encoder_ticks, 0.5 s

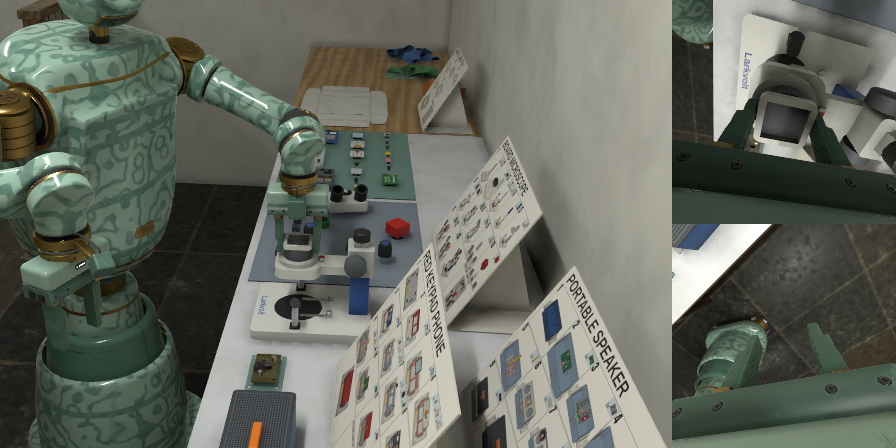R joints 90 80 -71 102 134 -124 66, 436 -464 238, 0 0 -100, 0 -100 0, 53. L joints 77 11 -65 87 117 -138 -126, 506 30 157, 1 0 -100, 91 42 1, 57. Torso joints 285. Base. Camera 1117 -1066 826, -39 81 -44, 89 45 3
3077,2958,1239,3212,3572,635,2795,53,2922,2172,1308,3037,3379,483,614,57,285,0,0,2048

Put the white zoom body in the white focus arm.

3077,2957,1239,3212,3572,635,2795,53,2919,2173,1308,3038,3377,484,613,68,285,0,0,2048
